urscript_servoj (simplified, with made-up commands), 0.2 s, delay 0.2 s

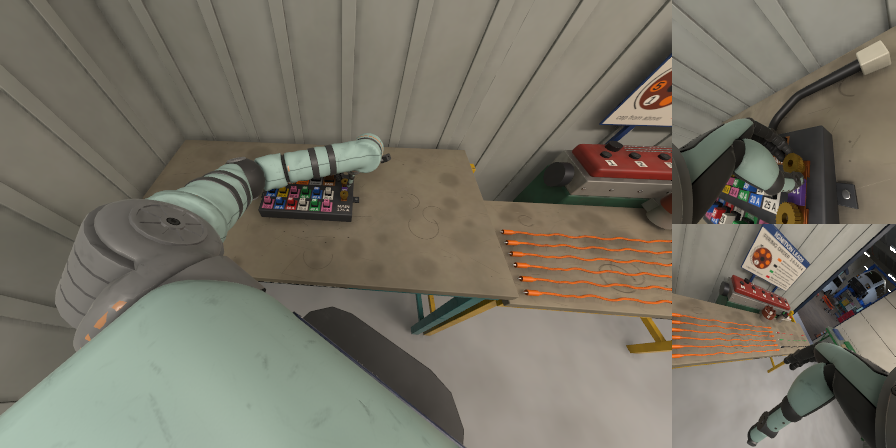R joints 37 137 -33 118 -90 60 -152, 356 -472 398, 0 0 -100, 91 -42 0, 81, tips 13 -10 103, 18 89 104, 3 90 105. L joints 43 45 -45 89 73 -131 154, 509 329 72, -1 0 -100, -33 -94 0, 26, tips 12 -20 105, 18 -58 106, 3 -58 105. Torso joints 360. Base. Camera 66 41 599, 45 33 -83, 57 -82 -2
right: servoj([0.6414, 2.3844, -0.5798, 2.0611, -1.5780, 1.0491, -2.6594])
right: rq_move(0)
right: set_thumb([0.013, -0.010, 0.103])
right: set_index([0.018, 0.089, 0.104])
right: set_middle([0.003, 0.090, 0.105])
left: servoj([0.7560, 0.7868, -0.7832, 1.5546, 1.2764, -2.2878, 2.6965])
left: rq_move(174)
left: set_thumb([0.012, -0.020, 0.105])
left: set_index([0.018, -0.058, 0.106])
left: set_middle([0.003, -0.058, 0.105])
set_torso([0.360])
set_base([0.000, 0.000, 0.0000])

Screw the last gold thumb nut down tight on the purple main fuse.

right: servoj([0.6426, 2.3858, -0.5803, 2.0625, -1.5774, 1.0490, -2.6590])
left: servoj([0.7296, 0.8442, -0.8038, 1.6233, 1.1680, -2.1082, 2.4682])
left: rq_move(238)
left: set_thumb([0.013, -0.031, 0.102])
left: set_index([0.018, -0.049, 0.103])
left: set_middle([0.003, -0.053, 0.104])
set_base([0.000, 0.000, 0.0002])
